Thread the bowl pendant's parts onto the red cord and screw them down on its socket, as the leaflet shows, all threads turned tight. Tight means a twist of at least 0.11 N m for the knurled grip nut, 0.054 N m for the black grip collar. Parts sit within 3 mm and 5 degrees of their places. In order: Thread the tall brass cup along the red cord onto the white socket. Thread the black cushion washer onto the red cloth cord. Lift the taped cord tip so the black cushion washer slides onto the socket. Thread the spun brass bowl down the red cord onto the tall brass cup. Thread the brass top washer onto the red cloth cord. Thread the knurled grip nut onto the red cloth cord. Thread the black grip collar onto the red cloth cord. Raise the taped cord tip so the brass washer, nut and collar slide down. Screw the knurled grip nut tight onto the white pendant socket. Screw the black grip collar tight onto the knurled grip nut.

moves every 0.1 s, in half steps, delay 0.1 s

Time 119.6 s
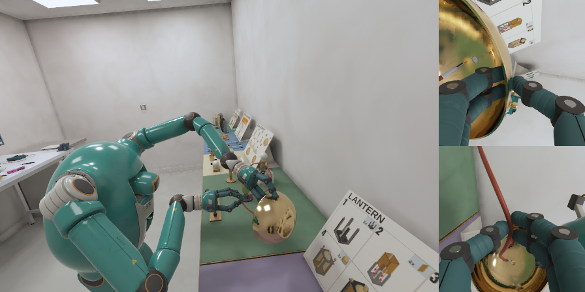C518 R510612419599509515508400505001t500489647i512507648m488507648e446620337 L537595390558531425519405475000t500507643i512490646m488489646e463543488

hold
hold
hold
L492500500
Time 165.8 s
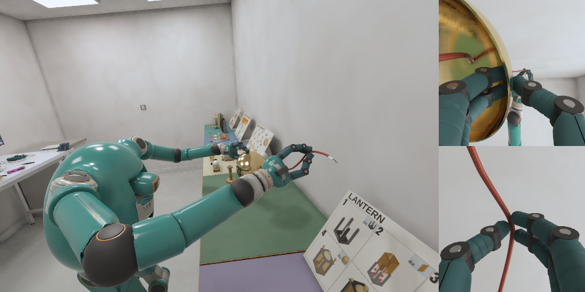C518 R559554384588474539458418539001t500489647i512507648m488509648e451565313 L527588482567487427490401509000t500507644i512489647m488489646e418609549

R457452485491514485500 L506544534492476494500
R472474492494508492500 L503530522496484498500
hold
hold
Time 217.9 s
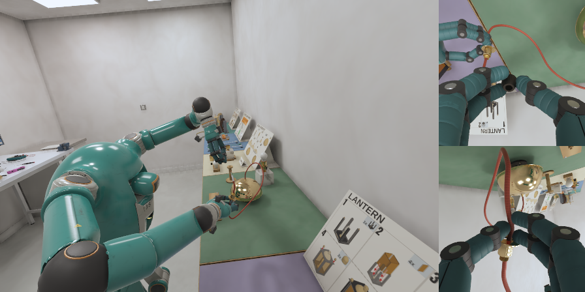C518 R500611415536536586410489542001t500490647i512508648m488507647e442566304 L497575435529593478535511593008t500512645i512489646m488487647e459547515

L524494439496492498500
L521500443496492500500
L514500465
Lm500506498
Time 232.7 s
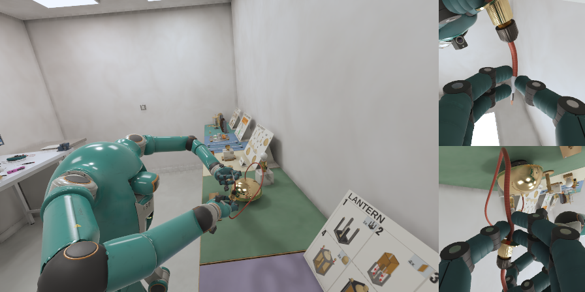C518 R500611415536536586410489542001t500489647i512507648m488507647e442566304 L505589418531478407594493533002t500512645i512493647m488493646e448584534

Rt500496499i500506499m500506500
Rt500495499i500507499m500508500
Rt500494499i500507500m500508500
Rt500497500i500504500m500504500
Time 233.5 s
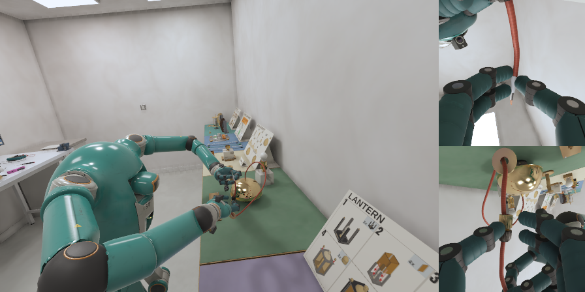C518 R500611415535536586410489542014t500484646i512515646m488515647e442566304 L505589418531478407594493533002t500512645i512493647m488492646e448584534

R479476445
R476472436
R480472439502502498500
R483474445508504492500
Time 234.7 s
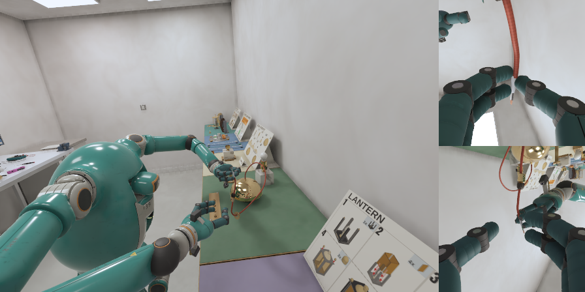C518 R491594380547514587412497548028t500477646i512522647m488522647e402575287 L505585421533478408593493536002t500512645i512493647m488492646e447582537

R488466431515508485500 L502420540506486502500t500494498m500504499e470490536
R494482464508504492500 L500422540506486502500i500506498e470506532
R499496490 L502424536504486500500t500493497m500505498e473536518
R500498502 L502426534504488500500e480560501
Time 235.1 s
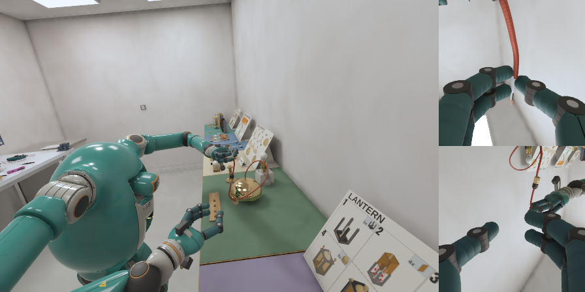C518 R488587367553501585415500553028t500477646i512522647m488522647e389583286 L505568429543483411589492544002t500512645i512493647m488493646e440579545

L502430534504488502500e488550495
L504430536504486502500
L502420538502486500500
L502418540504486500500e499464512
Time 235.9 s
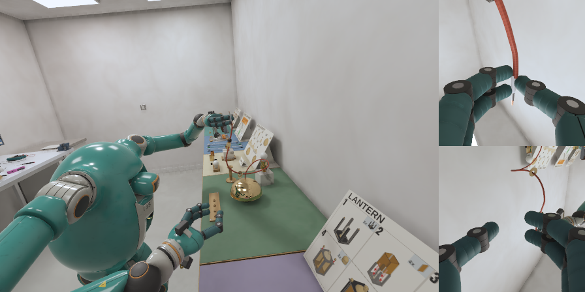C518 R488587367553500585415500553028t500477646i512522647m488522647e389583286 L507535446560489420579490560001t500511645i512493647m488493646e438579547

L502418538504486500500e493438510
L502420538504486500500
L502420540506486502500
L500418540506486502500
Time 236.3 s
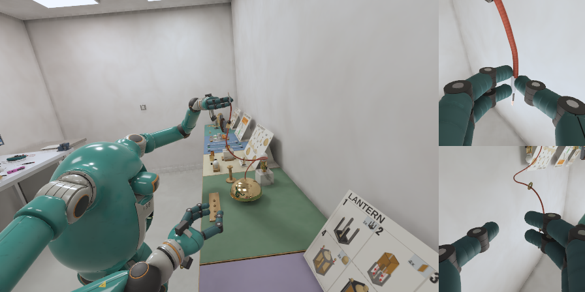C518 R488587367553501585415500553028t500477646i512522647m488522647e389583286 L507518454567493426573488568001t500511645i512493647m488493646e436565549

L502420540504486500500
L502420540504486500500
L502420538506486502500
L502420538506486502500
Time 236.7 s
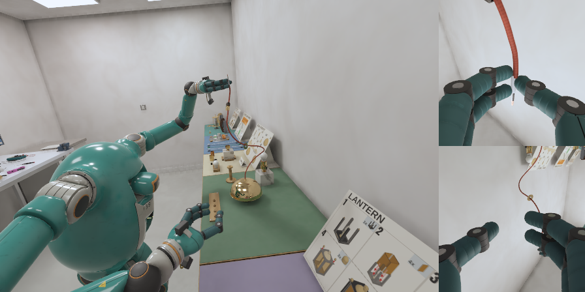C518 R488587367553501585415500553028t500477646i512522647m488522647e389583286 L508500463574496433566486574001t500511645i512493647m488493646e436554548

L502422538504486500500
L499436524502490500500
L495450510
L496458504
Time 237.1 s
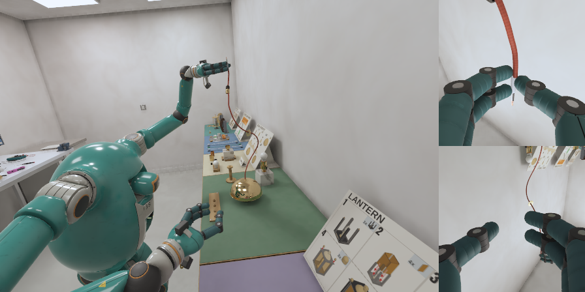C518 R488587367553501585415500553028t500477646i512522647m488522647e389583286 L508484470580499440559484579001t500511645i512493647m488493646e436543545

L496458502
L496458502
L496458504
L496458504
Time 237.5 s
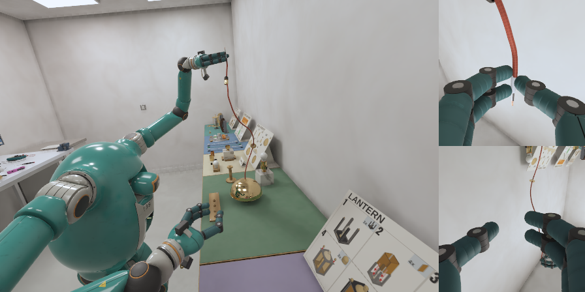C518 R488587367553501585415500553028t500477646i512522647m488522647e389583286 L507475471580499440559484579001t500511645i512493647m488493646e438537541

L496458504
L496458502
L494458502
L494458502
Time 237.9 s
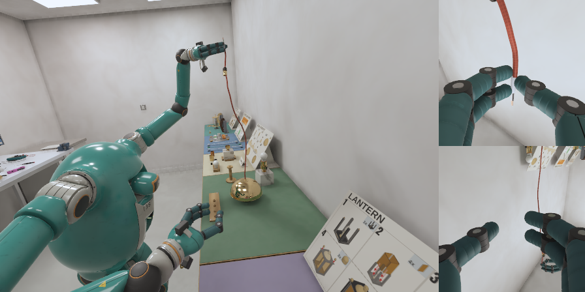C518 R488587367553501585415500553028t500477646i512522647m488522647e389583286 L506465472580499440559484579001t500511645i512493647m488493646e439531537

L496458504
L496458504
L496460504
L496474500
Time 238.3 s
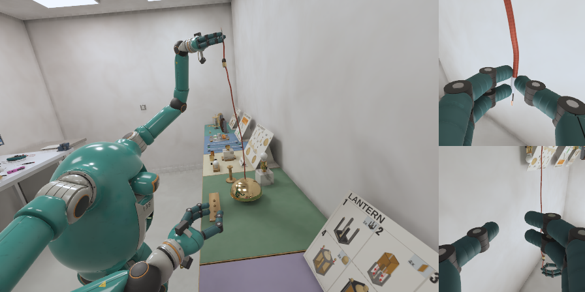C518 R488587367553501585415500553028t500477646i512522647m488522647e389583286 L505456472580500440559484579001t500511645i512493647m488493646e439525532

L498490500
hold
hold
hold
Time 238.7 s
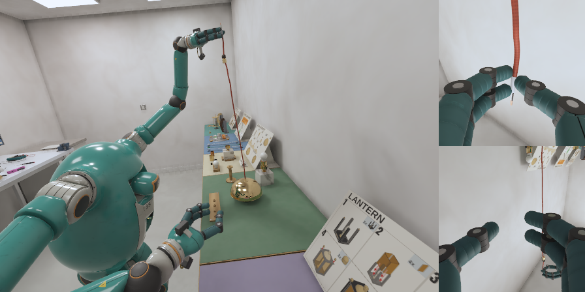C518 R488587367553501585415500553028t500477646i512522647m488522647e389583286 L505453473580500440559484579001t500511645i512493647m488493646e439522530

hold
hold
hold
hold
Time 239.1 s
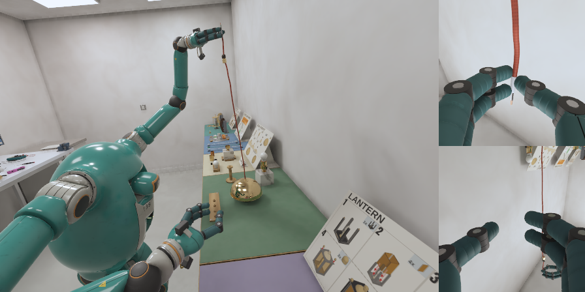C518 R488587367553501585415500553028t500477646i512522647m488522647e389583286 L505453473580499441559484579001t500511645i512493647m488493646e439522530

hold
hold
hold
hold
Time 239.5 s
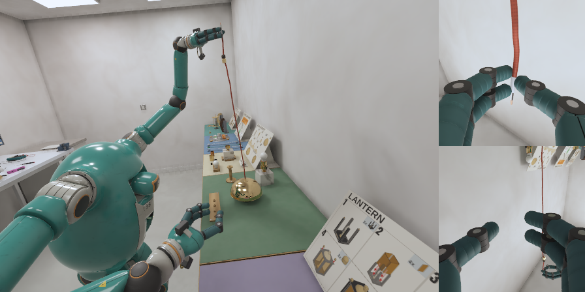C518 R488587367553501585415500553028t500477646i512522647m488522647e389583286 L505453473580499441559484579001t500511645i512493647m488493646e439522530

hold
hold
hold
hold
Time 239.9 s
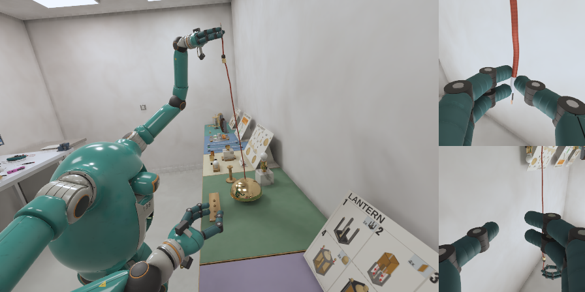C518 R488587367553501585415500553028t500477646i512522647m488522647e389583286 L505453473580499441559484579001t500511645i512493648m488493646e439522530

hold
hold
L498496498
L498492498
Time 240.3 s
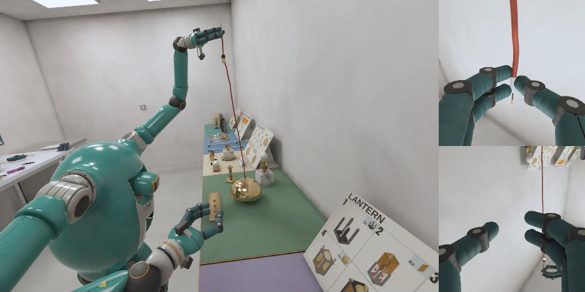C518 R488587367553501585415500553028t500477646i512522647m488522647e389583286 L505453473580499441559484579001t500511645i512493648m488493646e439522530

L500490498
L500490498
hold
L496496500
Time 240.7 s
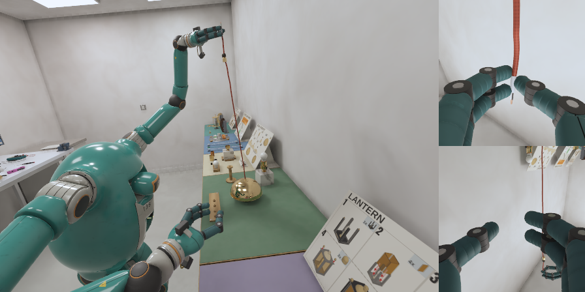C518 R488587367553501585415500553028t500477646i512522647m488522647e389583286 L505451472580499441559484579001t500511645i512493648m488493646e439521529

hold
hold
Lt500496499m500503499
Lt500498500
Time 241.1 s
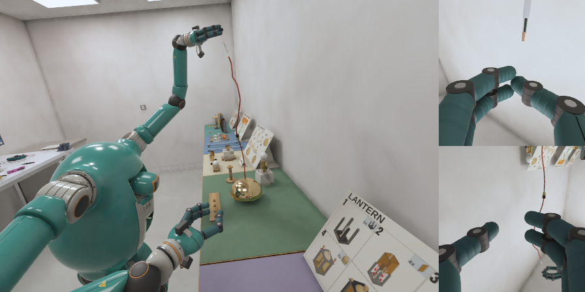C518 R488587367553501585415500553028t500477646i512522647m488522647e389583286 L504451472580499440559484579000t500507643i512497646m488496645e438521529

Li500503499m500501500
Lm500502500
Lt500498499
Lt500497499
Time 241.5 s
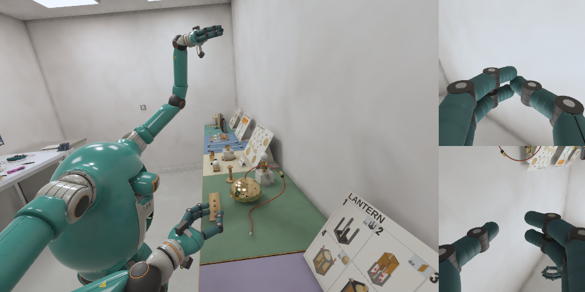C518 R488587367553501585415500553028t500477646i512522647m488522647e389583286 L505451472580499441559484579000t500506644i512497646m488496645e439521529

Lt500499500i500502499m500501500
Lt500500501i500501499m500499500
L500500500m500500501
Li500501500m500501500
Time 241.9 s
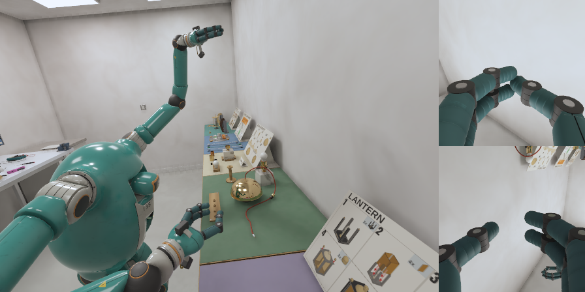C518 R488587367553501585415500553028t500477646i512522647m488522647e389583286 L505451472580499441559484579000t500507644i512497646m488496646e439521529

Lm500501500
Lt500499499
Lt500496498i500504498m500503498
Lm500503499
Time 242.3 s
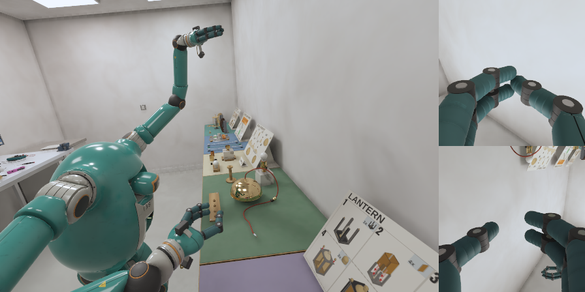C518 R488587367553501585415500553028t500477646i512522647m488522647e389583286 L505451472580499441559484579000t500507645i512497646m488496646e439521529

Lt500499500i500502499m500501500
hold
hold
hold
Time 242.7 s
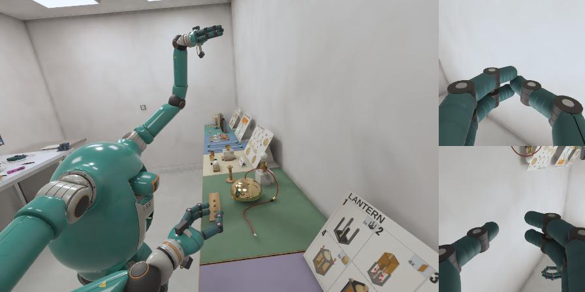C518 R488587367553501585415500553028t500477646i512522647m488522647e389583286 L505451472580499441559484579000t500507645i512497646m488496646e439521529

hold
hold
hold
hold
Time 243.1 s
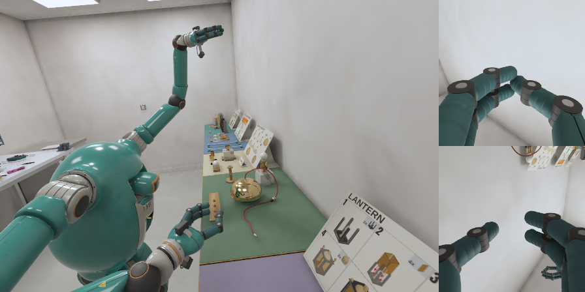C518 R488587367553501585415500553028t500477646i512522647m488522647e389583286 L505451472580499441559484579000t500507645i512497646m488496646e439521529

hold
hold
hold
hold
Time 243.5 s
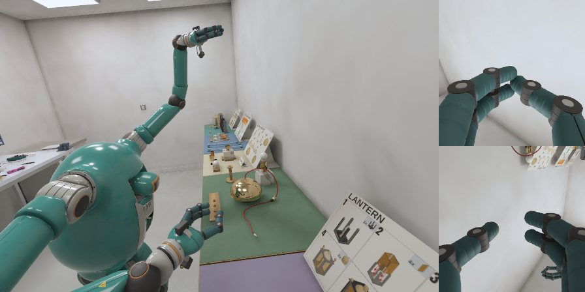C518 R488587367553501585415500553028t500477646i512522647m488522647e389583286 L505451472580499441559484579000t500507645i512497646m488496646e439521529

hold
L503538484504504508500i500501500
L504576468509508515500t500503500i500495500m500496500
L506592464511508517500t500510501i500488501m500489501
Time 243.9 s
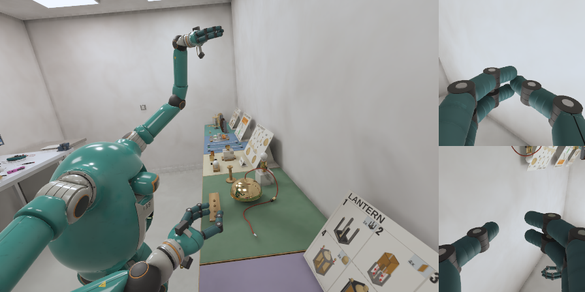C518 R488587367553501585415500553028t500477646i512522647m488522647e389583286 L505454471580502440560484579000t500507645i512497646m488496646e439522529

L504590464509508517500t500513501i500485500m500488500
L504590464509508517500i500487500m500488500
L504588464509508515500m500492500
L506590462511508517500
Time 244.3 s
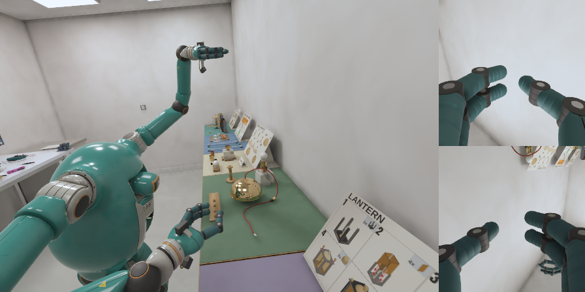C518 R488587367553501585415500553028t500477646i512522647m488522647e389583286 L506474463575516436566486574016t500518646i512485646m488486646e441530533

L506590464511508517500
L504590462509508517500
L506592462509508517500
L506590464511508517500
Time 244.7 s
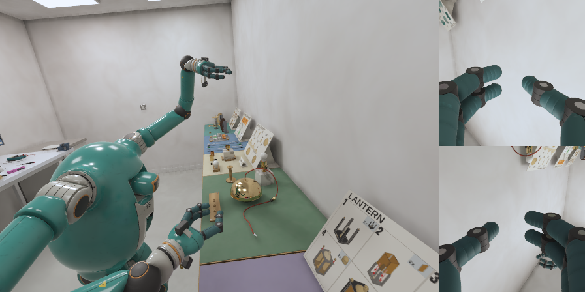C518 R488587367553501585415500553028t500477646i512522647m488522647e389583286 L507495455569529434571489569022t500520646i512481646m488481647e444537535

L506592464511508517500
L506590464509508517500
L506592464509508517500
L506592468511508517500
